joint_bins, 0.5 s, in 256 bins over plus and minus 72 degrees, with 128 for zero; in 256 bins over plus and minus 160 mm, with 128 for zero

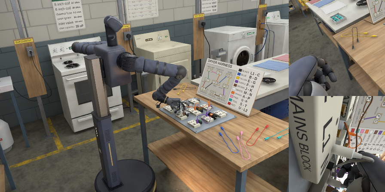R joints 75 30 -142 115 22 -114 91, 386 -338 37, -1 -89 -46, 100 -1 -1, 14, tips 17 27 106, 17 67 108, 6 43 74, -10 40 66, -22 39 60. L joints 80 121 -84 123 119 -51 -12, 320 432 271, -6 -33 -94, -99 17 0, 13, tips 17 -27 106, 18 -67 108, 6 -44 74, -10 -40 66, -21 -39 60. Torso joints 816. Base. Camera -594 -1679 865, 42 82 -38, 87 -49 -8

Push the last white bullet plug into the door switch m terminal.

146 127 127 148 136 128 129 35 128 128 128 128 128 128 128 128 128 128 128 128 128 128 128 128 128 128 128 128 128 128 36 128 128 128 128 128 128 128 128 128 128 128 128 128 128 128 127 128 128 128
